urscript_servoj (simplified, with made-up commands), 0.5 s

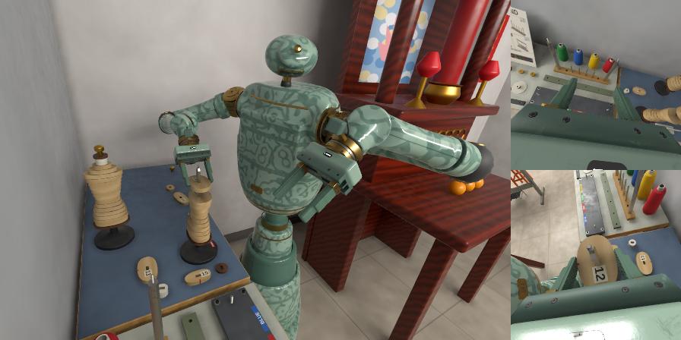R joints 60 49 -62 134 91 -70 23, 372 -52 1092, 20 69 -70, 96 -29 0, 66. L joints 84 91 -60 130 100 -70 48, 452 351 1238, 73 -21 -65, -26 -96 1, 67. Torso joints 404. Base. Camera 806 567 1485, -68 -60 -42, -69 72 8
right: servoj([1.0467, 0.8610, -1.0870, 2.3319, 1.5827, -1.2144, 0.4057])
right: rq_move(102)
left: servoj([1.4590, 1.5831, -1.0526, 2.2674, 1.7427, -1.2212, 0.8449])
left: rq_move(100)
set_torso([0.404])
set_base([0.000, 0.000, 0.0000])

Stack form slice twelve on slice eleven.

right: servoj([0.9441, 0.8614, -1.1162, 2.3051, 1.4648, -1.1524, 0.3369])
right: rq_move(77)
left: servoj([1.4590, 1.5830, -1.0527, 2.2677, 1.7417, -1.2209, 0.8456])
set_base([0.000, 0.000, -0.0001])
